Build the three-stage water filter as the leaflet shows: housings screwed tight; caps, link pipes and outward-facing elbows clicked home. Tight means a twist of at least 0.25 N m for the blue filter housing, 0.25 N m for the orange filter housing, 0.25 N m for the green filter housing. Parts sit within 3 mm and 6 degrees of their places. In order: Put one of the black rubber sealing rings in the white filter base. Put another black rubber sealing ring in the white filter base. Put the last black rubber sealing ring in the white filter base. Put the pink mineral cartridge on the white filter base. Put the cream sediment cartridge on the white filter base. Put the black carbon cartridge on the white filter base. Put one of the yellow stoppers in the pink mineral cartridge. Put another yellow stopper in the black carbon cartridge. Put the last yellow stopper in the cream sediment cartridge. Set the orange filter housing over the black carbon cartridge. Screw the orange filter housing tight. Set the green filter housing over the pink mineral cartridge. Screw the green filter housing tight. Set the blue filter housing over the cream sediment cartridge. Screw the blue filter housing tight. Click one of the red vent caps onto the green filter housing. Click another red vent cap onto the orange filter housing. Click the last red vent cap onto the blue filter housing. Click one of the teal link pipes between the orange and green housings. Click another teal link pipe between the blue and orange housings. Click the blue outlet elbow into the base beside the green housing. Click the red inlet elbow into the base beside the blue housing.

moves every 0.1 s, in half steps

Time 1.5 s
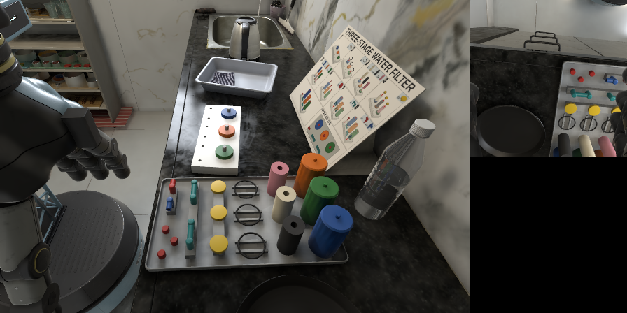C544 R453570293500600500489500599152t500408676i530590678m500590678r470590678e376422328

hold
Ri500503499r500503499
Ri500513494r500513494
Ri500520490r500520490
Ri500528483r500528483
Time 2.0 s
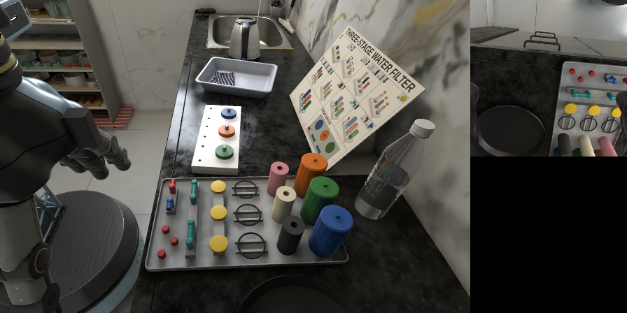C544 R453570293500600500489500599152t500408676i530601673m500590678r470601673e376422328

Ri500522485r500522485
Ri500512491r500512491
Ri500506494r500506494
hold
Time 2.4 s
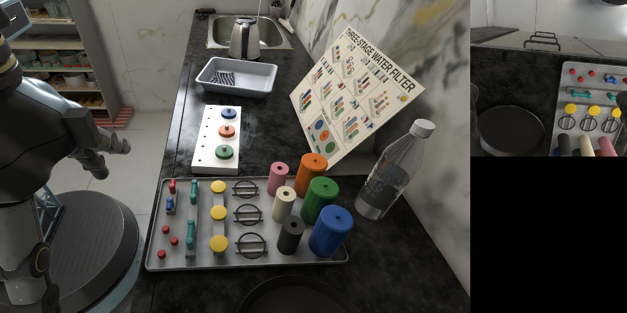C544 R453570293500600500489500599152t500407676i530621660m500590678r470621660e376422328

Ri500503497r500503497
R497500500i500503497r500503497 B501500500
R493500499i500503497r500503497 B503500500
R486500499i500503497r500503497 B507500500
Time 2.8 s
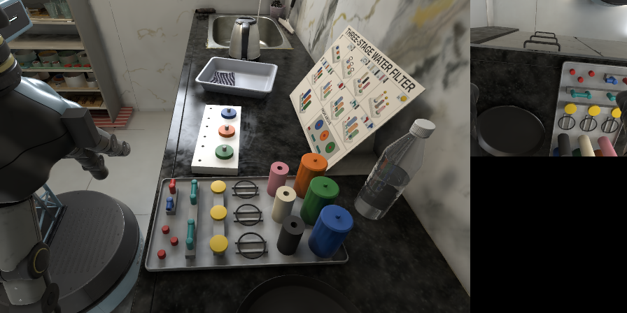C544 R452570293500600500489500599152t500407676i530619662m500590678r470619662e376422328

R480500499i500503497r500503497 B510500500
R476500498i500503497r500503497 B512500500
R471498497i500503497r500503497 B514500500
R470498496i500503497r500503497 B515500500
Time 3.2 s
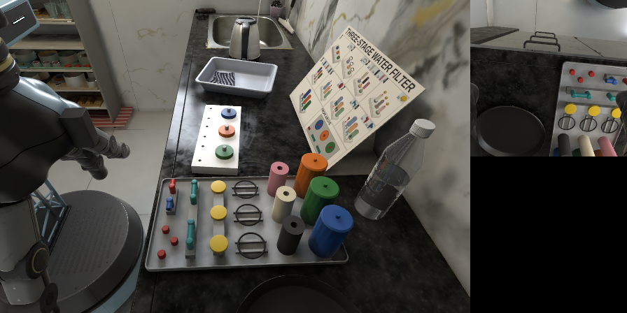C544 R452570293500600500489500599152t500407676i530617663m500590678r470617663e378420329

R471500497i500504497r500504497 B515500500
R474500497 B514500500
R474500497 B512500500
R481500497i500505496r500505496 B510500500
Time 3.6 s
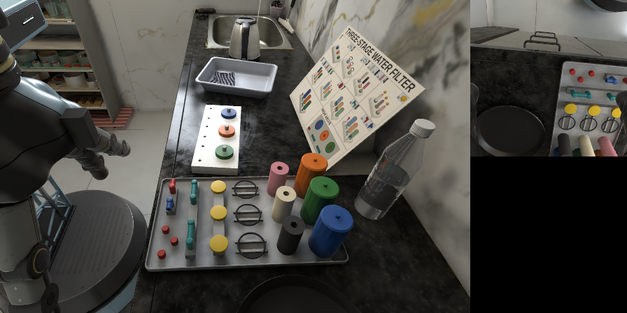C544 R452570293500600500489500599152t500407676i530620661m500590678r470620661e380418331

R487500500i500505496r500505496 B507500500
Ri500504496r500504496
hold
Ri500503497r500503497
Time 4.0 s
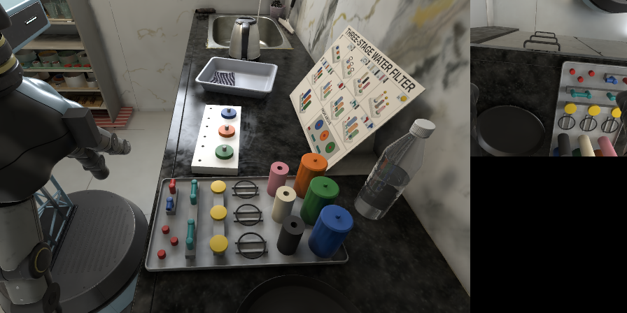C544 R452570293500600500489500599152t500407676i530621660m500590678r470621660e381418331

Ri500503497r500503497
R500500500
hold
hold
Ri500503497r500503497
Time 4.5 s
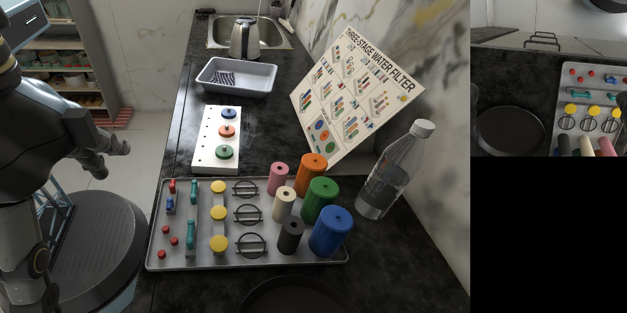C544 R452570293500600500489500599152t500407676i530621661m500590678r470621661e381418331

hold
hold
R511494509499500502500t500503500i500505496m500497500r500505496
R525490520499500504500t500506500m500494500
R542484537499502507500t500509500m500491500
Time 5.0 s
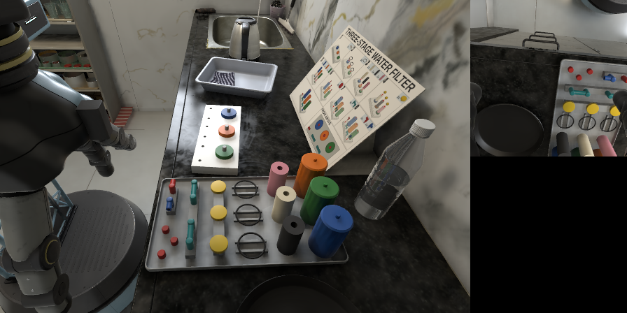C544 R455569295498600500489500599150t500412676i530622660m500585679r470622660e383418332

R554484547498502512500t500510500m500490500
R566480555499502517500t500510499m500490499
R572480560499502520500t500509499m500490499
R574480561498504522500t500507500m500490500
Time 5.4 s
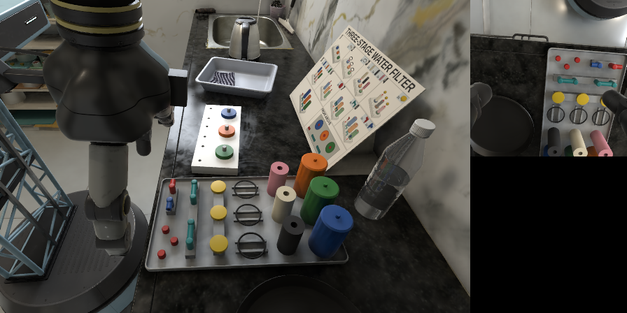C544 R468565306487599499491499600125t500424676i530623659m500572678r470623659e393420337

R571482562496504523500t500506500m500490500
R571480562498504524500t500506500m500494500
R573482563499504523500t500507500m500495500
R572482560499504523500t500502500m500498500
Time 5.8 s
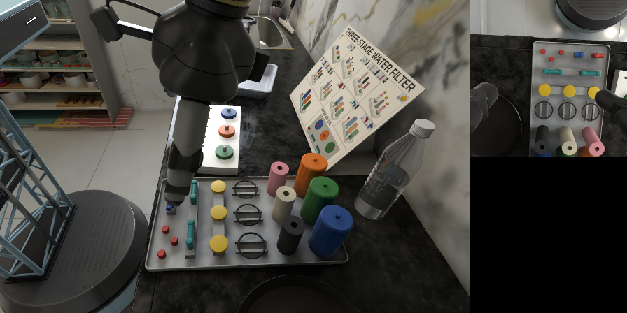C544 R482561318471596499494500600111t500430676i530623659m500564678r470623659e408427341

R572482560498502522500t500506501i500500499m500484500r500500499
R568482556497502519500t500498500i500502498m500499500r500502498
R560486553499502514500t500502499
R546490541500502510500t500501499m500503500
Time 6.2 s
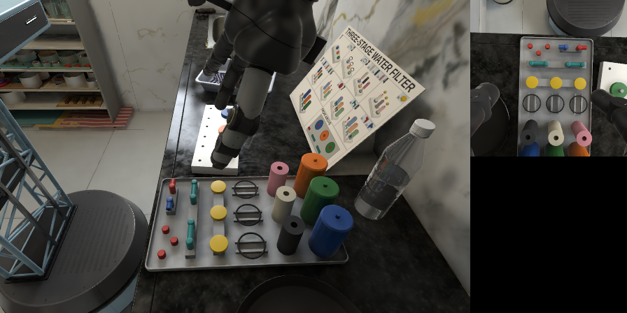C544 R495557329460591498496500600106t500431676i530621660m500561678r470621660e422436346

R533494530501500506500t500504499i500505496m500503500r500505496
R517498514500500503500t500503500m500502500
Ri500502498r500502498
hold
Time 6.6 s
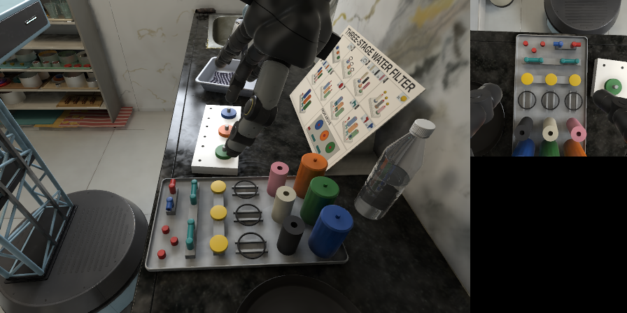C544 R498557332458591498496500600105t500434676i530625657m500562678r470625657e426439347

hold
hold
R503518503500496497500t500504500m500497500
R506540502501492493500t500507500m500493500
R509570505503482487500t500510500m500490500
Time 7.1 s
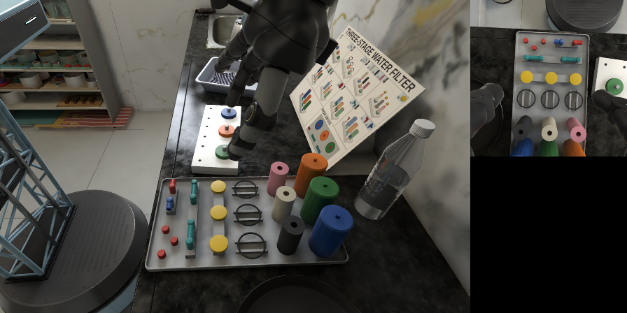C544 R499559332459591497494500600102t500436676i530624657m500561678r470624657e427440347

R512586505504474480500t500510500m500489500
R512598505506468474500t500508500m500489500
R513600506509464471500t500506500m500489500
R512600505511460468500t500505500m500495500
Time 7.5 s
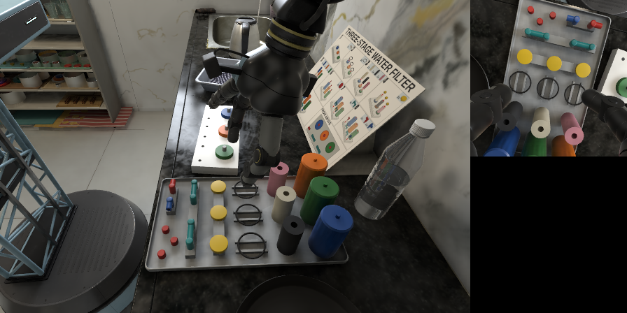C544 R501577333472596494477499597080t500446676i530624657m500549678r470624657e427442344

R512600505513458469500t500507500m500495500
R512600505516460469500t500504500
R512602505517462470500t500505500m500498500
R512600502516466474500t500502500m500497500
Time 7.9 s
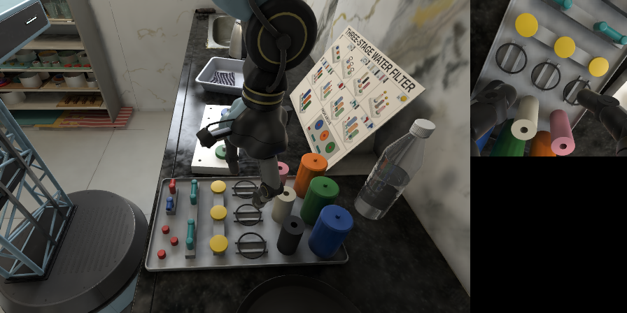C544 R505600334495600500448497585068t500452676i530624657m500543678r470624657e426448334

R512594502515470479500t500508499i500496503m500487498r500496503
R510578503513478485500t500502500i500500499m500500499r500500499
R504558501509486489500t500502500i500501499m500503500r500501499
R502530501504492493500
